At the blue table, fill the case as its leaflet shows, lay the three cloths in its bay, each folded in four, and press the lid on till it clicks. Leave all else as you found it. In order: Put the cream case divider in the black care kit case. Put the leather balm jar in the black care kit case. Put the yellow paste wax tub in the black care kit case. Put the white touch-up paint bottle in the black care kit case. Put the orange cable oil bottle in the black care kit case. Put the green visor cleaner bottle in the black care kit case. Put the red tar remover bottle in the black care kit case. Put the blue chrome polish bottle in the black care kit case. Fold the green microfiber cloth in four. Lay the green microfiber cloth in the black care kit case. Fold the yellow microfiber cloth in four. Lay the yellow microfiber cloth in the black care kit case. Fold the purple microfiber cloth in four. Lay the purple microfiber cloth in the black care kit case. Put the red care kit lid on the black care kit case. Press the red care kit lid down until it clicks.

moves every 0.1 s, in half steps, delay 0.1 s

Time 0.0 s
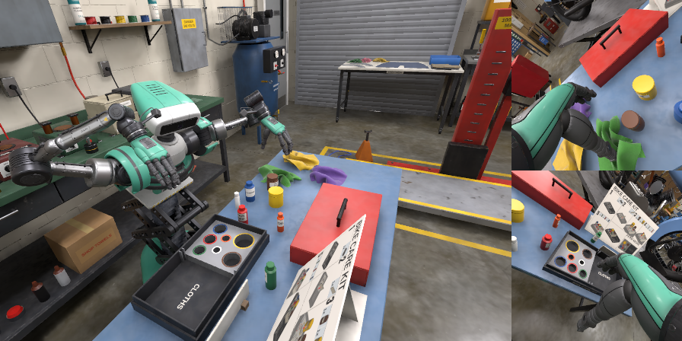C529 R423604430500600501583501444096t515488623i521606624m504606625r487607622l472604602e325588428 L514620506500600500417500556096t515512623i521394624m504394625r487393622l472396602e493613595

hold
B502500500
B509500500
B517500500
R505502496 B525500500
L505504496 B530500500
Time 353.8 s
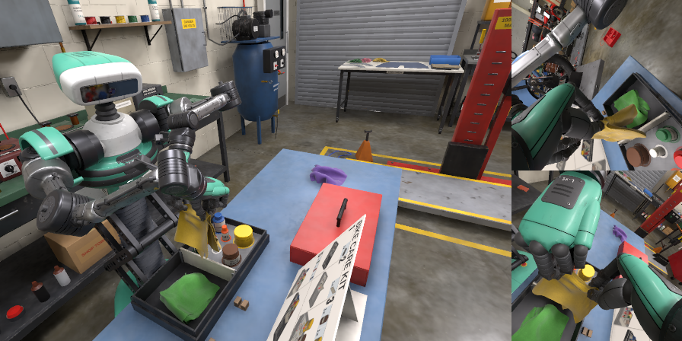C529 R464604382489599509546497589000t517538625i522550626m506546624r490543556l478542551e388591371 L447604391527595482547503588000t512464625i518453624m507452626r490457556l478458551e469561501

R499530503 L499528503
R499536503 L499536503
R499540503 L499540503
R499542503 L499542503
R499544503 L499542503e503508501
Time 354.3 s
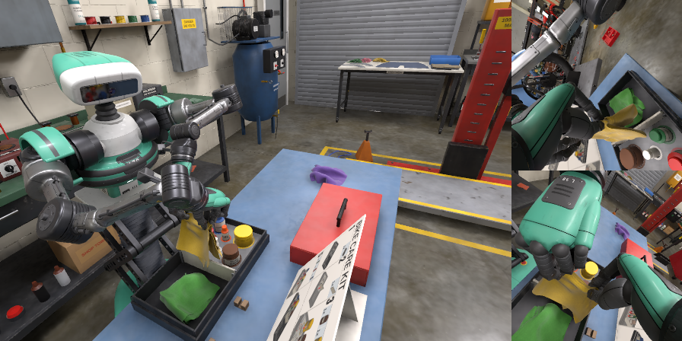C529 R463613382489599509546497589000t517538625i522550626m506546624r490543556l478542551e386597371 L446612392527595482547503588000t512464625i518453624m507452626r490457556l478458551e470564501

R497544503 L499542503
R497542503 L496540501
R499538503 L497538503
R499532503 L499532503
R498524501 L501524502
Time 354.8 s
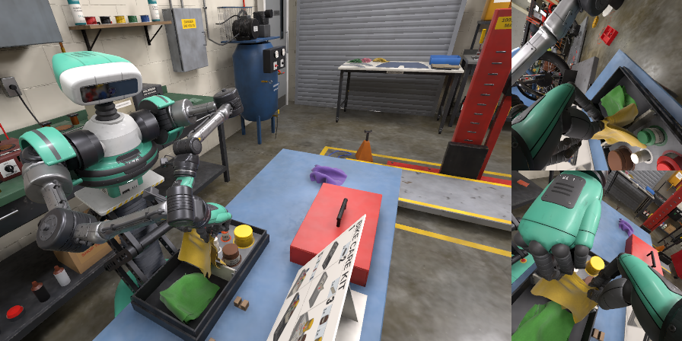C529 R463624383489599509546497589000t517538625i522550626m506546624r490543556l478542551e383603370 L446623392527595482547503588000t512464625i518453624m507452626r490457556l478458551e471568501

R498516501 L500516500
R500508500 L498508501
hold
hold
hold
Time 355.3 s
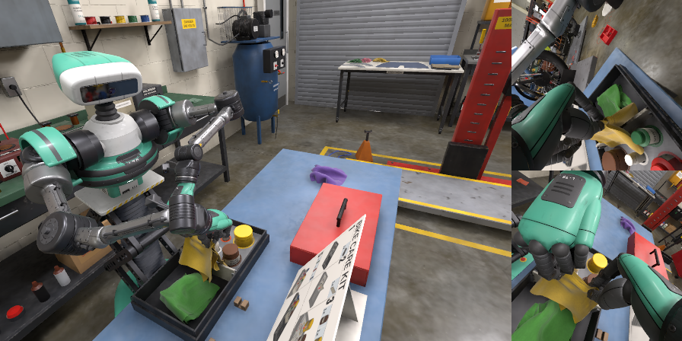C529 R463629383489599509546497589000t517538625i522550626m506546624r490543556l478542551e383605370 L446628392527595482547503588000t512464625i518453624m507452626r490457556l478458551e471570500

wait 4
R500506500 L500504500
R501512502 L500512500
R501522502 L501522502
R501528502 L501528502
R498528494 L498526494
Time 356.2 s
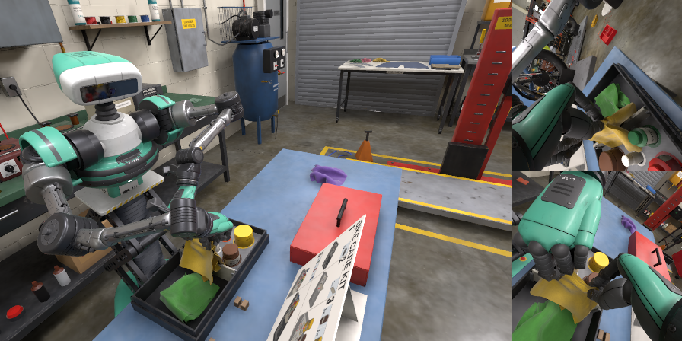C529 R463632383489599509546497589000t517538625i522550626m506546624r490543556l478542551e382606371 L446631392527595482547503588000t512464625i518453624m507452626r490457556l478458551e471571500

R493522486 L493522486
R487512475 L487514475e492498473
R482506468 L482506468
R481502465 L481500465
R481502465 L479502465
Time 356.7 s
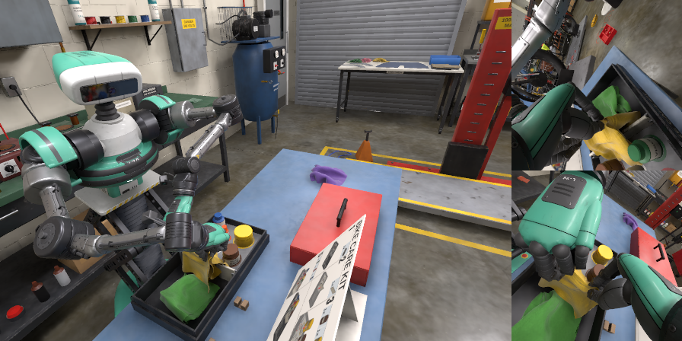C529 R460636378489599509546497589000t517538625i522550626m506546624r490543556l478542551e380608370 L443635387527595482547503588000t512464625i518453624m507452626r490457556l478458551e470572494

R481504465 L481504465
R481508466 L481508466
R481512466 L482512468
R484514468 L482514468
R484516468 L484516468
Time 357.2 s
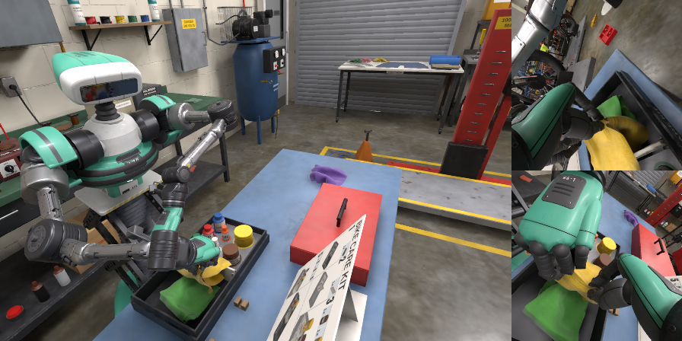C529 R455639368489599509546497589000t517538625i522550626m506546624r490543556l478542551e376608367 L438638377527595482547503588000t512464625i518453624m507452626r490457556l478458551e466575485

R482516468 L482518468
R483520470 L483520470e482508468
R486522473 L483522472
R487526475 L487524475
R487528477 L488528479
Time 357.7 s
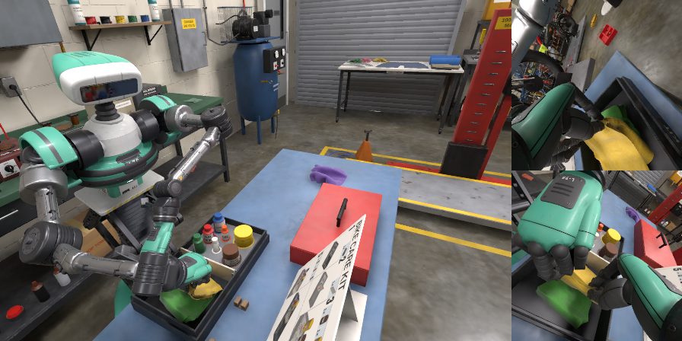C529 R451644360489599509546497589000t517538625i522550626m506546624r490543556l478542551e374609366 L434643369527595482547503588000t512464625i518453624m507452626r490457556l478458551e462578476

R489528481 L491528480
R492526484 L492526484
R493520488 L493520488
R495514493 L495512491
R499506496 L497506497
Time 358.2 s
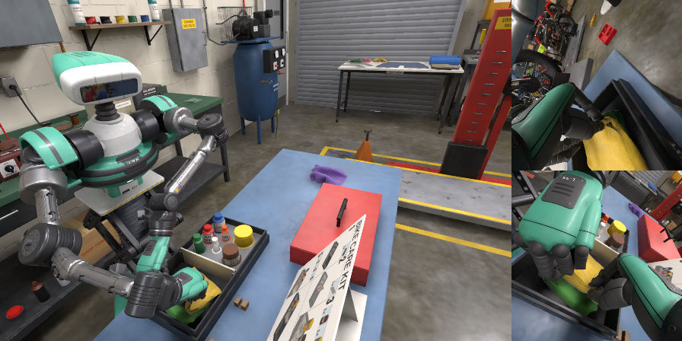C529 R448651355489599509546497589000t517538625i522550626m506546624r490543556l478542551e373610366 L431650364527595482547503588000t512464625i518453624m507452626r490457556l478458551e458583471

Re499494496
hold
hold
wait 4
R499498503
hold
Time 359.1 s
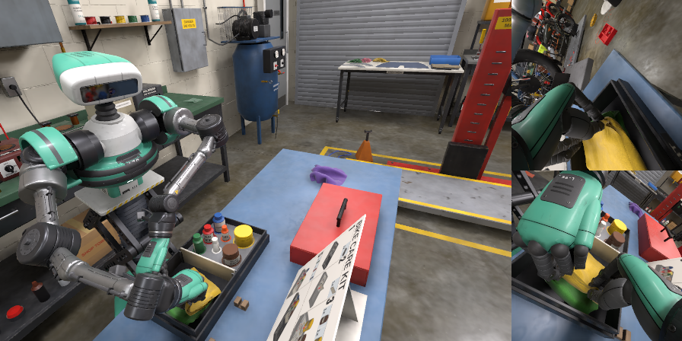C529 R448651355489599509546497589000t517538625i522550626m506546624r490543556l478542551e373609365 L431650364527595482547503588000t512464625i518453624m507452626r490457556l478458551e458583470

hold
hold
R500502500t501527488i497486494m499492495l500500501 L500502500t506470487i502510495m498512492r500500501l500500501
R500506500t500514494i500497498m500503499r500500503l500500503 L500504500t504484494i504502499m499501496r500501502l501501503
Rt498498499i503509500m500514501r500496506l501498507 L500504500t503500498i505488501m500488499r500501505l501502507
R500502500t498492500i505513500m500518502r500496507l501498504 L500502500t502507499i504484501m501484500r500502505l500501505
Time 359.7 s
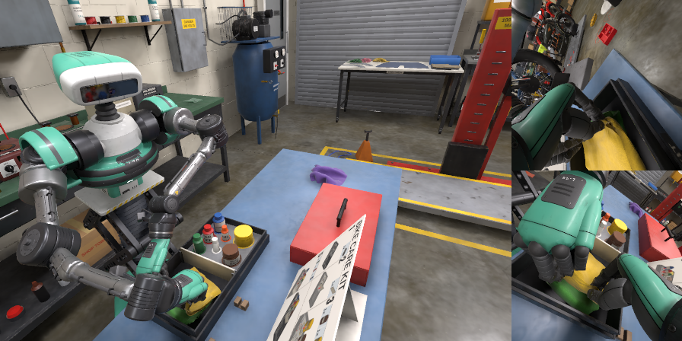C529 R448652355489599509546497589000t518538624i520552626m506548623r490543558l478542552e373610366 L431651364527595482547503588000t513463625i521451625m506450625r490457557l479459553e458584470

Rt496489500i503513499m500517502r500498506l500499503 Lt502510500i502483500m500485501l500501503
Ri501509500m500509501r500500504l500500502 Li501490500m500492500r500500502l500500502
R501496502t499497500i500503500m500502500r500500502 L498496501t500503501i500497500m500498500r500500502
R500492500i500499500r500500502 L498494501m500501500l500500502
R500488500l500500501 L500488500r500500502
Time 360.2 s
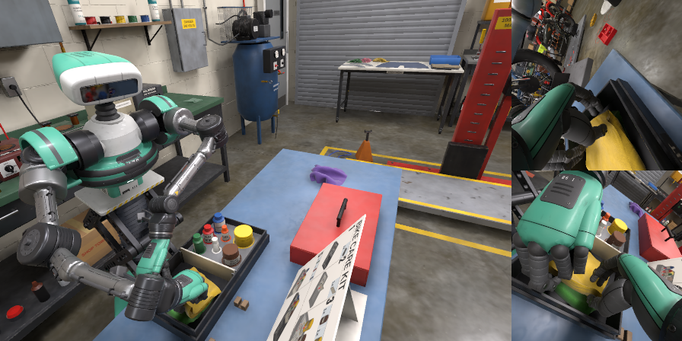C529 R448652355489599509546497589022t514529624i524566625m506565625r490540565l478540558e373610366 L431651364527595482547503588022t515472624i524435625m507435625r490459563l478460558e458584470

R500484500i500499500 L501484502r500500502
R498478501 L501478502
R498472501l500499501 L500474500r500501501l501501501e501482502
R500468500 L500468500r500501501e501480502
R500464500 L500464500e501482504
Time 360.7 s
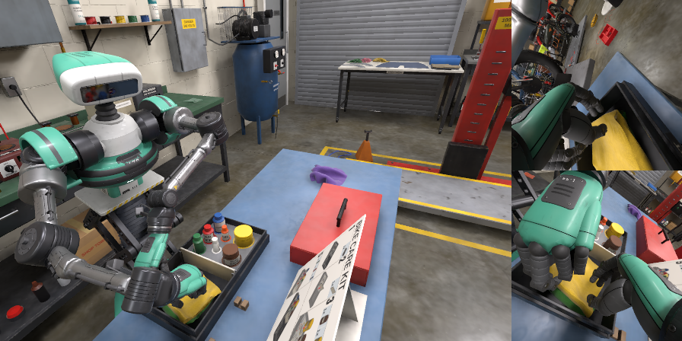C529 R448647355489599509546497589021t514529624i524564625m506565625r490540566l478539559e373608365 L431646364527595482547503588020t515471625i523435625m506436625r490459565l479461559e458581471

R498462501l501500500 L500462500e499478504
R498462501l501500500 L498460501e499478504
R500464500 L499464503
R501468502 L501470502
R501476502 L502474499
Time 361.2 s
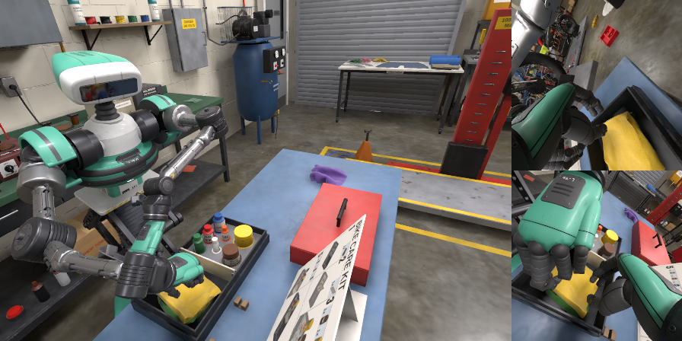C529 R448637355489599509546497589020t514529624i524564625m506565625r490540566l479539559e373604364 L431636364527595482547503588020t515471625i523435625m506436625r490460566l479461560e458576471

R500484500 L500482500
hold
R500496500
hold
hold
R499492503499504498500t501497500i500503500m500503500 L501494508501498502500t500502500i500498500m500498500
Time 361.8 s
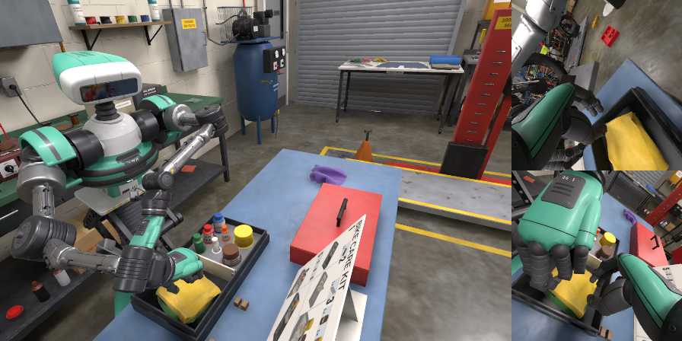C529 R448634355489599509546497589020t514529624i524564625m506565625r490540566l479539559e374603364 L431633364527595482547503588020t515471625i523435625m506436625r490460566l479461560e458575472

R496484508497508497500t501496500i500504500m500504500 L504486518501496504500t500506500i500494500m500494500
R493476511493512494500 L509478531502494506500
R495470515491514493500t500498500 L511472543503492508500
R495460521490520491500 L514464557504490511500
R495456527490526489500 L520460567506488515500e531478561
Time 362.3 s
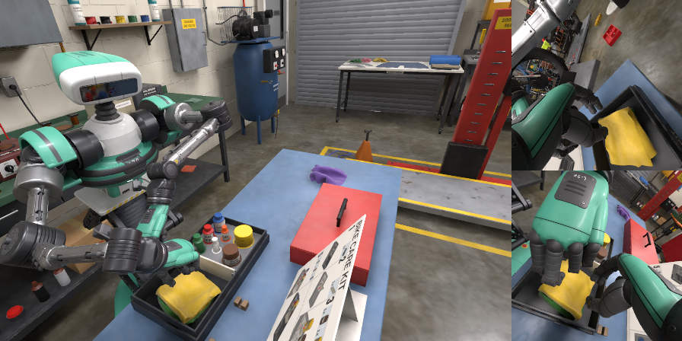C529 R448628358494600505555499584028t515525624i524568625m506568625r490540566l479539559e368605362 L433628372523596485543504590032t515477625i524430625m506430625r490460566l479461560e462572477

R499464532493530492500e461508487 L528462571506486515500e529478568
R507476536501532497500e474504493 L537470572505484513500e528486571
R514484539506532500500 L546478568504484511500e526494576
R516496543507532502500 L553492570503486509500e522502571
R516496543507534502500 L558498566502486506500e517500577
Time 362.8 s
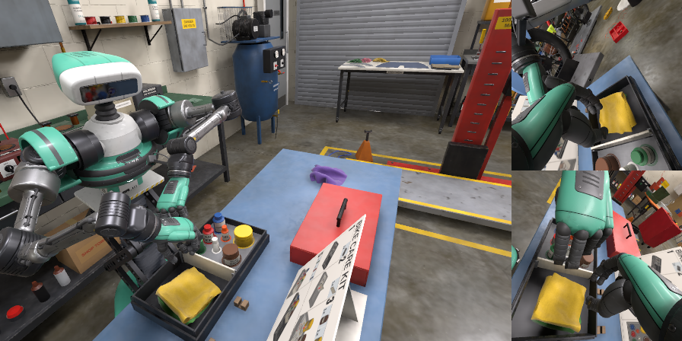C529 R449621367499600504576498565028t515525624i524568625m506569625r490540566l479539559e359607359 L442620391513599490529505595032t515477625i524429625m506430625r490460566l479461560e470568496

R516496543509534501500 L562502565504484505500
R515492541509534501500 L564502564504484505500
R515498541508534504500 L563508566504484505500
R518494543507534502500 L566504565501484504500
R518494543507534502500 L566504563502486506500e498506571
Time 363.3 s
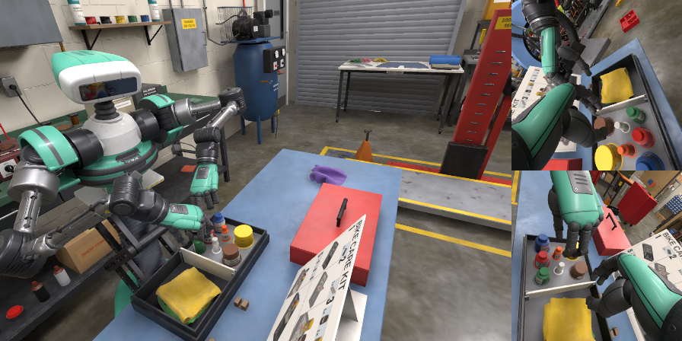C529 R454620379499599511592496538028t515525624i524568625m506569625r490540566l479539559e358609360 L459621409510599494515504599032t515477625i524429625m506430625r490460566l479461560e473570516

R516496543507534502500 L564504564504486505500
R516494543507534502500 L564502564504484505500
R516492543509534501500 L566502563501484504500
R514494544509534501500 L566506565501484504500
R514496544507534502500 L565506566502484506500
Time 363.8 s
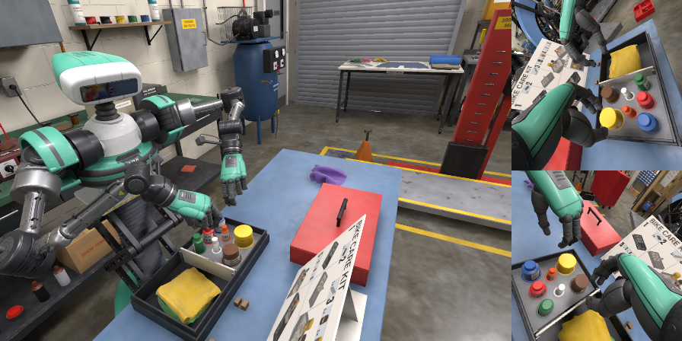C529 R458618391503598518600496507028t515525624i524568625m506569625r490540566l479539559e361611361 L477623426506600497501503600032t515477625i524429625m506430625r490460566l479461560e472574534

R516494543507534502500 L564504564502486506500e485506546
R516496543507532502500 L563504562504486505500
R514494539507530502500 L560504559503486503500
R512496534505528502500 L551504552501488504500
R510496528504522501500 L541502542501490504500
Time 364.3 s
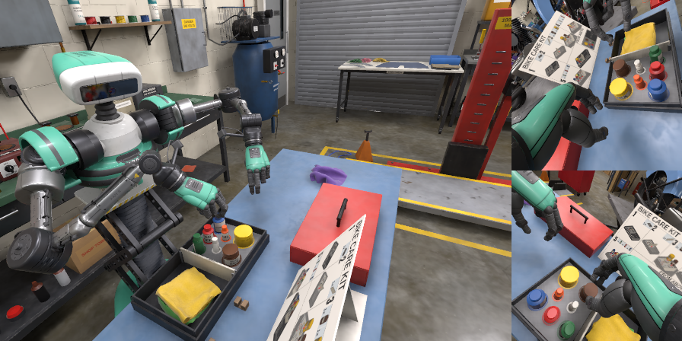C529 R463617402507597523597499477028t515525624i524568625m506569625r490540566l479539559e367612364 L494624443502600499487501599032t515477625i524429625m506430625r490460566l479461560e468577547

R506498521504516501500 L530502529501492502500
R503498514503510501500 L520500518
R502498506 L510498509502498499500
R501498502500502500500
R500500500
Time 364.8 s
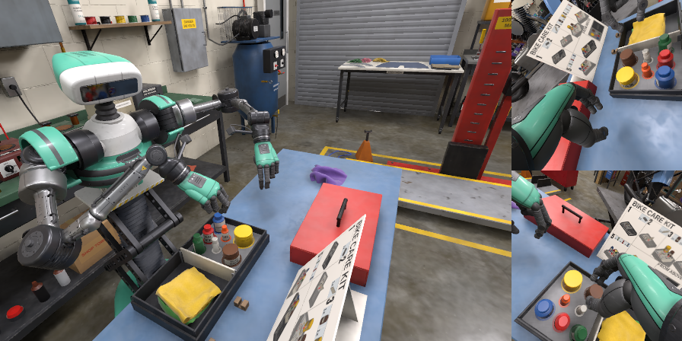C529 R464617406508597524594500467028t515525624i524568625m506569625r490540566l479539559e372612366 L500624449500600500482500598032t515477625i524429625m506430625r490460566l479461560e466578551

hold
hold
B500503500
B499509500
B499516500
B498523500
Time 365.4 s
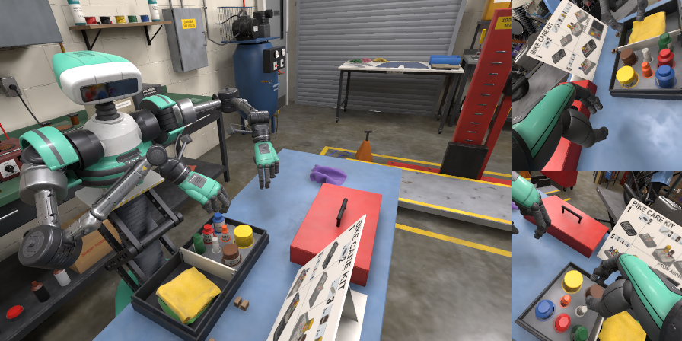C529 R465617407509597524594500466028t515525624i524568625m506569625r490540566l479539559e373612368 L500624450501600500482500598032t515477625i524429625m506430625r490460566l479461560e467578552

B498530500
B498535500
B498540500
B497545500
B496549500
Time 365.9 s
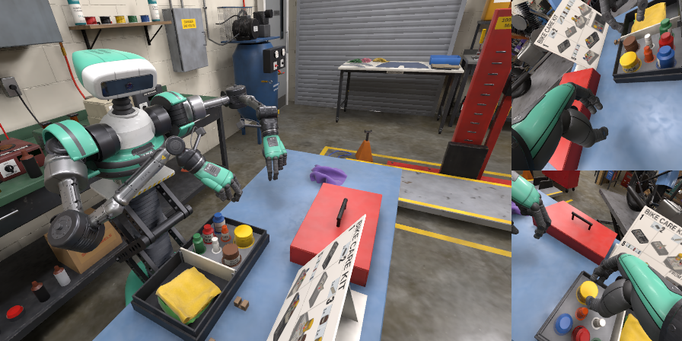C529 R473617422509597524594500466028t515525624i524568625m506569625r490540566l479539559e381612382 L509624464500600500482500598032t515477625i524429625m506430625r490460566l479461560e475578566

B496553500
B496556500
B496558500
B496559500
L500500500 B496559500
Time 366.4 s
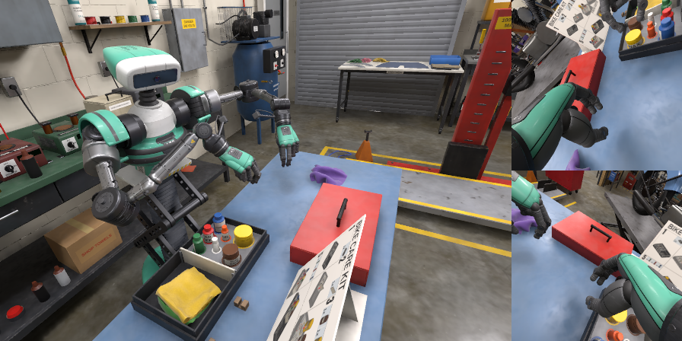C529 R488617447509597524594500466028t515525624i524568625m506569625r490540566l479539559e396612407 L523624490500600500482500598032t515477625i524429625m506430625r490460566l479461560e490578591

B496559500
B496559500
B496558500
B496555500
B496551500
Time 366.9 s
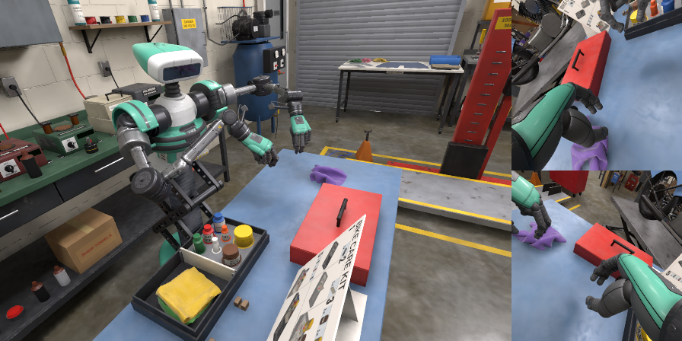C529 R504617475509597524594500466028t515525624i524568625m506569625r490540566l479539559e412612434 L539624517500600500482500598032t515477625i524429625m506430625r490460566l479461560e506578619

B496547500
B497543500
B498538500
B498533500
B498527500
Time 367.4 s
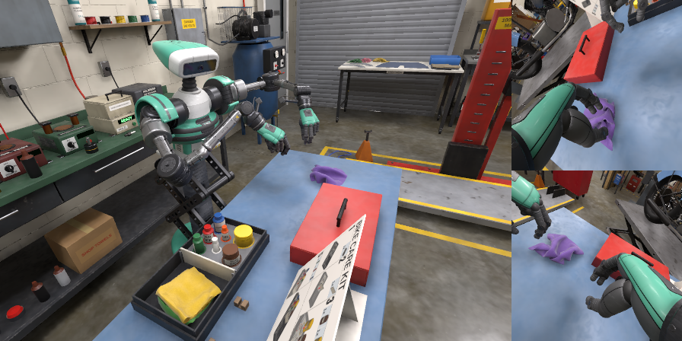C529 R517617496509597524594500466028t515525624i524568625m506569625r490540566l479539559e424612456 L552624539500600500482500598032t515477625i524429625m506430625r490460566l479461560e518578640

B498520500
B499513500
L496498495500500500500 B500507500
hold
hold
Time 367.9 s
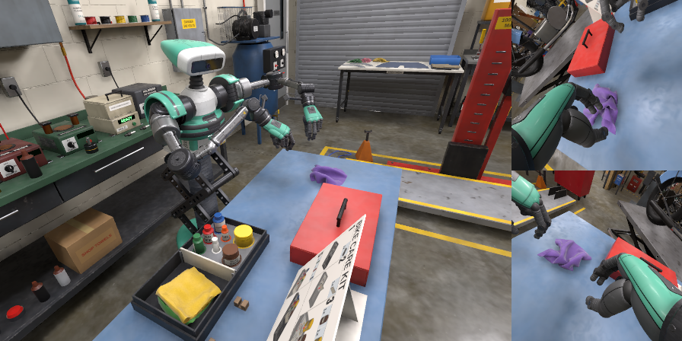C529 R522617505509597524594500466028t515525624i524568625m506569625r490540566l479539559e429612464 L557624547500600500482500598032t515477625i524429625m506430625r490460566l479461560e523578649

hold
hold
hold
hold
hold
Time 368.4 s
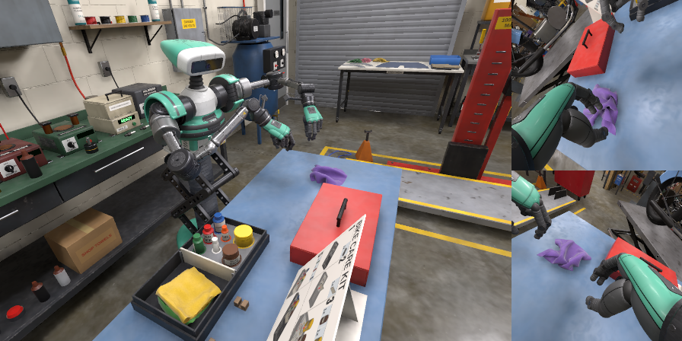C529 R522617505509597524594500466028t515525624i524568625m506569625r490540566l479539559e429612464 L557624547500600500482500598032t515477625i524429625m506430625r490460566l479461560e523578649

Lt500499500i500501500m500501500
L502504499500504500500
L504508499500508500500
L505514496498514501500
L509520495498520501500
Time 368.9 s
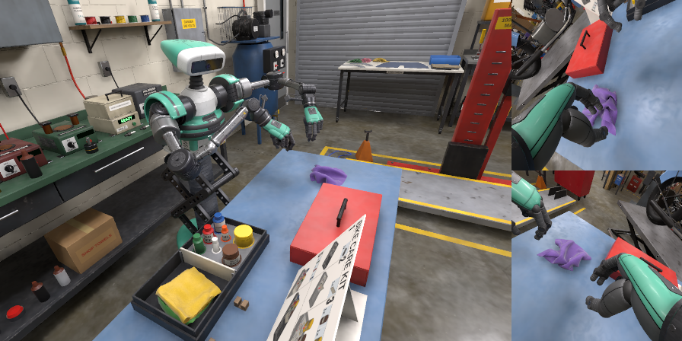C529 R522617505509597524594500466028t515525624i524568625m506569625r490540566l479539559e429612464 L557626547500600500486500599030t515476625i523430625m506430625r490460566l479461560e524578648

L512528493498526501500
L517532494497530499500
L516536492497534499500
L516538492498536501500
L516538492498536501500
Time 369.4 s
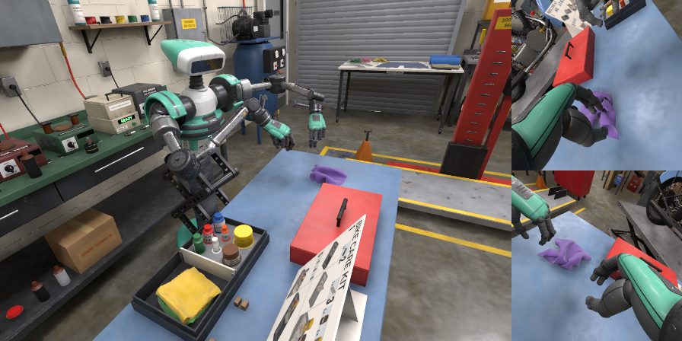C529 R522617505509597524594500466028t515525624i524568625m506569625r490540566l479539559e429612464 L561634545499600498513502599030t515476625i523430625m506431625r490460566l479461560e526582643

L516538492498534501500
L516536492497534499500
L516534492497532499500e511514455
L513536495498528501500e509512456
L511536496498524501500
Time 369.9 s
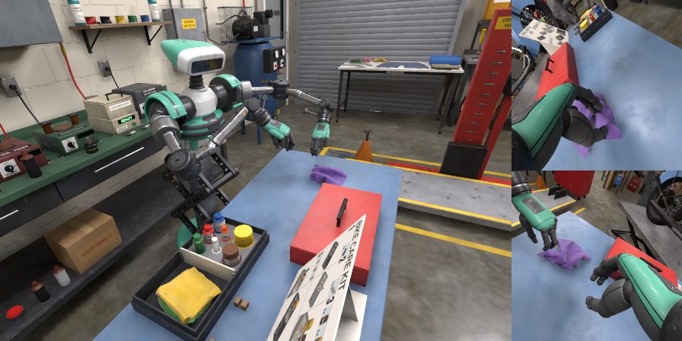C529 R522617505509597524594500466028t515525624i524568625m506569625r490540566l479539559e429612464 L566644542498600496543504590030t515476625i523430625m506431625r490460566l479461560e530588631

L507538495500514500500
L503540497
L502540499
L503534501499500498500
L502524499
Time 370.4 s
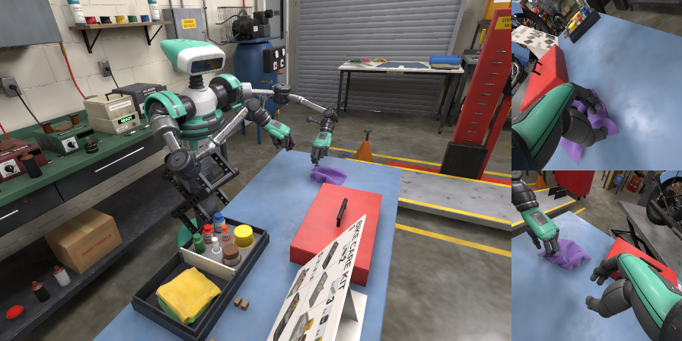C529 R522617505509597524594500466028t515525624i524568625m506569625r490540566l479539559e429612464 L567655542497600496551504586030t515476625i523430625m506431625r490460566l479461560e531592625

L500514500
L500508500
L500502500
hold
hold
hold
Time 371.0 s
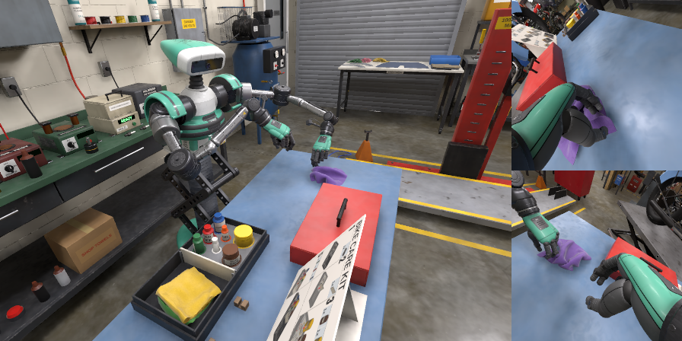C529 R522617505509597524594500466028t515525624i524568625m506569625r490540566l479539559e429612464 L567658542498600496551504586030t515476625i523430625m506431625r490460566l479461560e531594624

L500506500
L500514500
L499516498
L502512499
L500506500
hold
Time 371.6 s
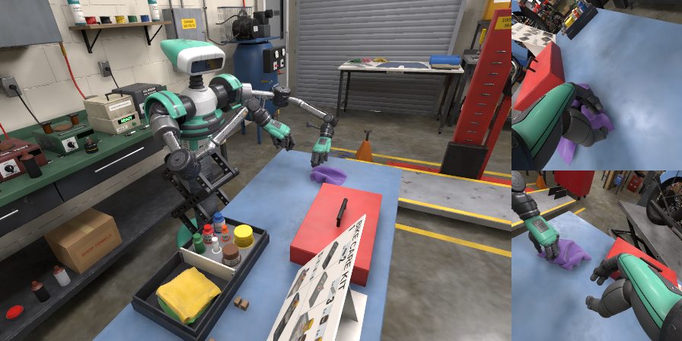C529 R522617505509597524594500466028t515525624i524568625m506569625r490540566l479539559e429612464 L567661542498600496551504586030t515476625i523430625m506431625r490460566l479461560e530595623

hold
hold
Lt500494500i500505500m500505500
hold
Lt500494500i500505500m500505500
Lt500495500i500505500m500505500
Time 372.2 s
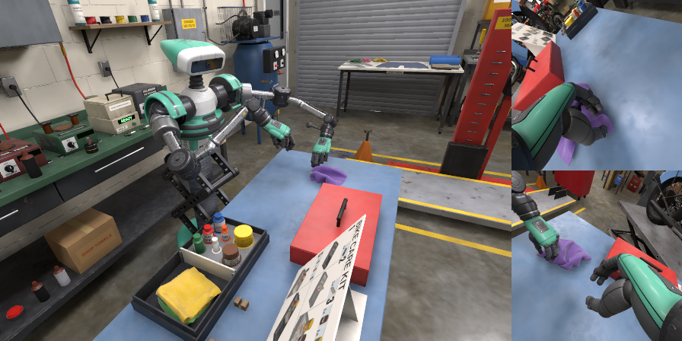C529 R522617505509597524594500466028t515525624i524568625m506569625r490540566l479539559e429612464 L567661542498600496551504586023t515472625i524434625m506434625r490460566l479461560e530596623

Lt500495500i500505500m500505500
Lt500495500i500505500m500505500
Lt500494500i500505500m500505500
Lt500494500i500505500m500505500
Lt500494500i500505500m500505500
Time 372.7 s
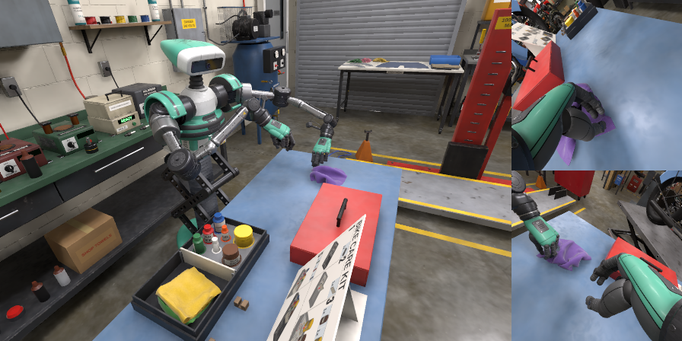C529 R522617505509597524594500466028t515525624i524568625m506569625r490540566l479539559e429612464 L567661542498600496551504586009t515465625i524441626m506441625r490460566l479461560e530596623

Lt500494500i500506500m500505500
Lt500493500i500506500m500505500
Li500506500m500506500
Lt500494499i500506498m500506499
Li499503499m500502499
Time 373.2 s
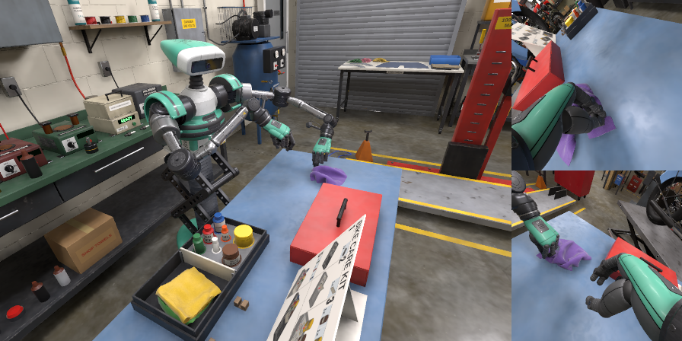C529 R522617505509597524594500466028t515525624i524568625m506569625r490540566l479539559e429612464 L567661542498600496551504586000t515458626i524448626m507448626r490460566l479461560e530596623

Lt501484495i498507498m499505497r500500499l500499499
Lt503473489i496510496m498510494r500500497l500500497
Lt504466484i495514493m498514492l501500497
Lt504468485r500500497l501500497
Lr500500497l501499497
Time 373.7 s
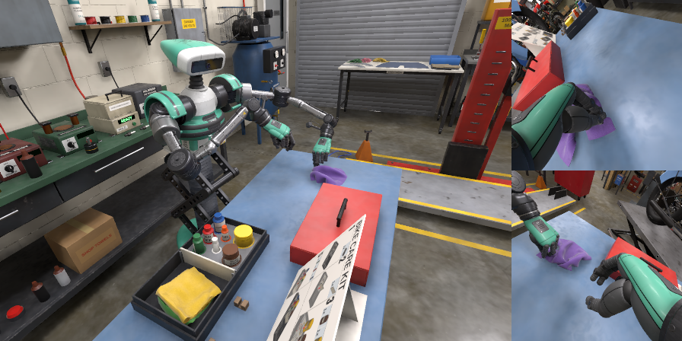C529 R522617505509597524594500466028t515525624i524568625m506569625r490540566l479539559e429612464 L567661542498600496551504586000t514453625i524451625m504450625r490460563l479461558e530596623

Lt503474487i494510496
Lr500500497l500500498
Lr500500497l500500498
Li493513494l500500498
Lr500499498l500499498
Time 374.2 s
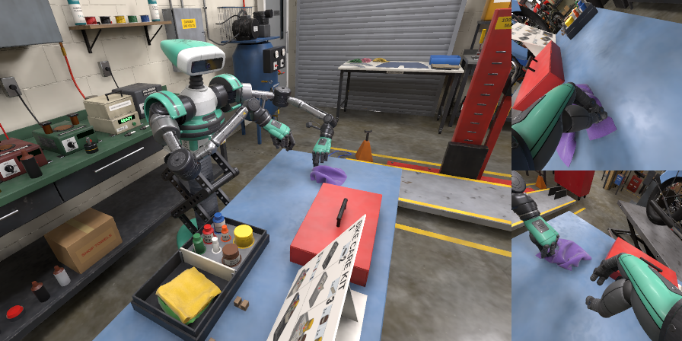C529 R522617505509597524594500466028t515525624i524568625m506569625r490540566l479539559e429612464 L567661542498600496551504586000t516449624i526451625m507451625r490460559l479460554e530596623

hold
Li493512495r499499499l500499499
Lr499499499l500499499
hold
Lr500499499l500499499
Lr500499499
hold
Lr500499499
hold
L500496500
R497500499502500499500 L499488498
R495502498504502499500 L499476496500498500500
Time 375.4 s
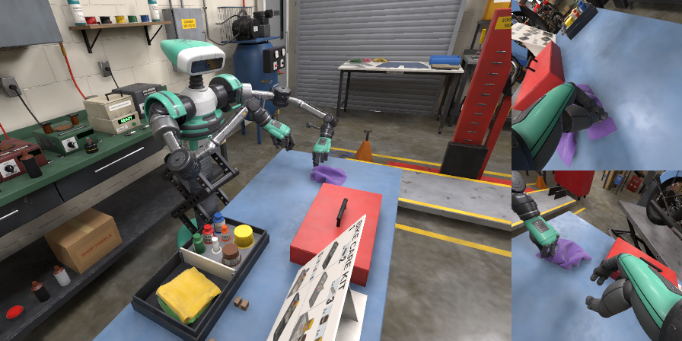C529 R522617505509597524594500466028t515525624i524568625m506569625r490540566l479539559e429612464 L567661542498600496551504586000t516450624i526453625m507451625r490457556l478458551e530595623

R492502496508502497500 L496464495500496500500e503478508
R490504495509502495500 L495452493500494500500m498512493
R487506494509504495500 L495440491500494500500
R485506495511504496500 L494432489502494499500
R485506493513504495500 L494426489502494499500t499507501i497497501m500499501r500501503l501501502
